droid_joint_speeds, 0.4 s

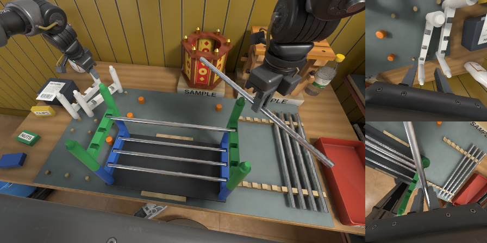R joints 127 19 -110 119 -68 27 -33, 440 -137 379, 0 -3 -100, 67 -75 2, 13. L joints 97 43 -115 60 -60 8 84, 674 491 216, 28 3 -96, 43 89 15, 43. Torso joints 851. Base. Head 9 54. Camera 123 11 716, 57 9 -81, 15 -99 0

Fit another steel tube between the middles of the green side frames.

[-0.01, -0.64, 0.20, -0.27, 0.09, 0.08, -0.56, 1.00, 0.00, 0.00, 0.00, 0.00, 0.00, 0.00, 0.00, 0.61, 0.000, 0.000, 0.000, 0.000, 0.00, 0.00]
